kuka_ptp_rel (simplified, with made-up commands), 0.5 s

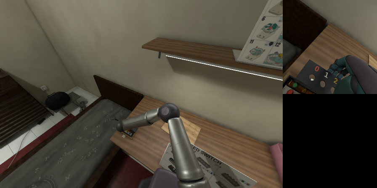R joints -41 75 48 85 75 -69 -47, 324 516 92, 0 8 -100, 100 1 1, 50, tips 15 15 124, 21 80 126, 4 80 125, -12 80 122, -28 76 109. Torso joints 806. Base. Camera 12 200 896, 62 38 -69, 52 -85 0

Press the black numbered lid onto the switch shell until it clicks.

PTP_REL {A1 -2.23, A2 2.25, A3 -0.47, A4 -2.46, A5 -0.53, A6 0.30, A7 0.65}
GRIP(35.0)
